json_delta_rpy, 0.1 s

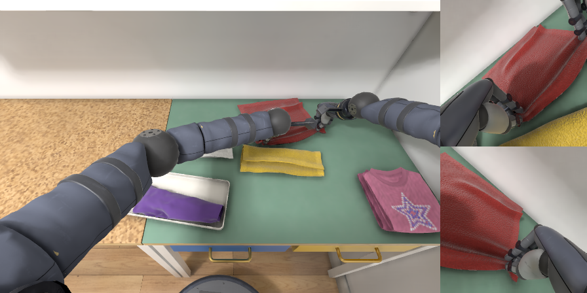R 709 -312 818, 1 2 -100, 98 18 1, 0, tips 14 38 126, 22 51 126, 4 51 126, -12 47 122, -28 49 109. L 630 -113 817, 2 -1 -100, -100 -8 -2, 0, tips 15 -38 125, 24 -52 126, 3 -52 126, -13 -47 122, -28 -49 109. Base. Head 5 52. Camera 123 7 1402, 62 5 -79, 9 -100 0

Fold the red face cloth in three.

{}
